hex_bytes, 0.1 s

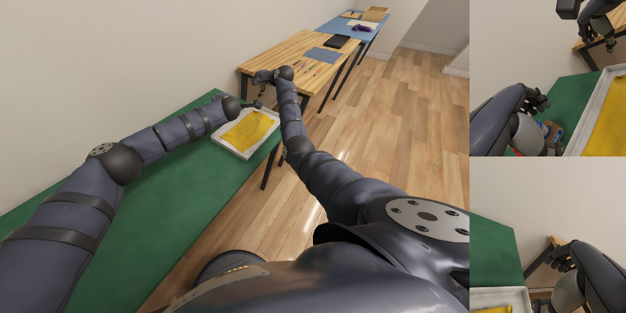R 113 417 761, -13 92 37, -32 -39 86, 60, tips 15 9 124, 21 84 126, 4 84 125, -12 85 122, -28 87 109. L -40 416 568, -8 92 38, 19 39 -90, 60, tips 15 -9 124, 21 -84 125, 4 -84 125, -13 -85 122, -28 -87 110. Base. Head -20 52. Camera 571, 0 79 62, 100 0 0

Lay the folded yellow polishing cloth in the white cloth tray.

done
